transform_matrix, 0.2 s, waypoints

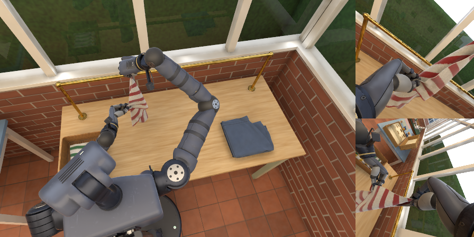R 551 -167 572, 48 -3 -88, 21 97 8, 0, tips 13 40 125, 21 47 125, 4 50 126, -12 47 122, -27 49 110. L 524 -116 376, 40 -88 -27, -91 -42 0, 0, tips 16 -41 125, 24 -50 126, 4 -48 126, -12 -47 121, -28 -49 109. Base. Camera -104 -151 1273, 46 -19 -87, -32 -95 3
right matrix: -0.853 0.213 0.477 0.551 0.227 0.973 -0.028 -0.167 -0.471 0.085 -0.878 0.572; gripper: 0.000; thumb: 0.013 0.040 0.125; index: 0.021 0.047 0.125; middle: 0.004 0.050 0.126; ring: -0.012 0.047 0.122; little: -0.027 0.049 0.110
left matrix: 0.111 -0.910 0.401 0.524 -0.247 -0.416 -0.875 -0.116 0.963 -0.002 -0.271 0.376; gripper: 0.000; thumb: 0.016 -0.041 0.125; index: 0.024 -0.050 0.126; middle: 0.004 -0.048 0.126; ring: -0.012 -0.047 0.121; little: -0.028 -0.049 0.109
base: 0.000 0.000 0.000

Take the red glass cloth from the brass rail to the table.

right matrix: -0.842 0.331 0.427 0.550 0.336 0.939 -0.064 -0.170 -0.423 0.089 -0.902 0.572; gripper: 0.001; thumb: 0.017 0.064 0.116; index: 0.019 0.036 0.120; middle: 0.005 0.044 0.123
left matrix: 0.127 -0.915 0.382 0.526 -0.288 -0.403 -0.869 -0.108 0.949 0.000 -0.314 0.382; thumb: 0.017 -0.062 0.116; index: 0.020 -0.037 0.120; middle: 0.005 -0.042 0.123; ring: -0.012 -0.047 0.122
